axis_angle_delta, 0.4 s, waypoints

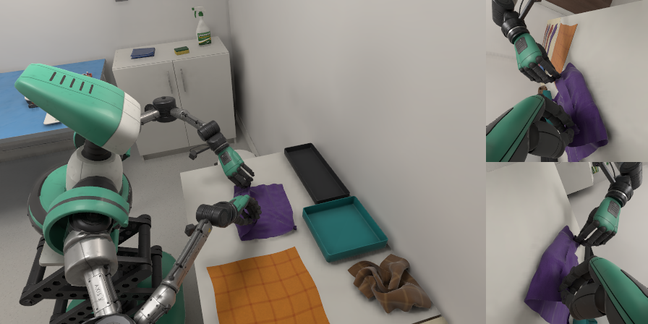R 526 -169 53, 55 -7 -83, 19 98 4, 0, tips 16 49 120, 22 59 125, 4 56 124, -13 53 121, -28 55 110. L 553 12 53, 56 -8 -82, 6 100 -6, 0, tips 16 -47 121, 22 -59 126, 4 -55 124, -12 -53 122, -28 -54 109. Base. Camera 391 -791 802, 15 77 -63, 97 -24 -5

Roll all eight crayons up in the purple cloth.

right position: 0.9 -0.1 -0.9; rotation: -0.27 -0.96 0.01 1.7; thumb: 0.3 1.4 -0.7; index: -0.2 -1.5 -0.6; middle: 0.1 -0.5 -0.2; ring: 0.0 0.0 0.0; little: 0.0 0.0 0.0
left position: 1.0 -0.2 -0.9; rotation: -0.32 -0.95 0.03 1.6; thumb: 0.2 -1.8 -0.9; index: -0.2 1.6 -0.6; middle: 0.0 0.4 -0.2; ring: 0.0 0.0 0.0; little: 0.0 0.0 0.0
base: 0.0 0.0 0.0
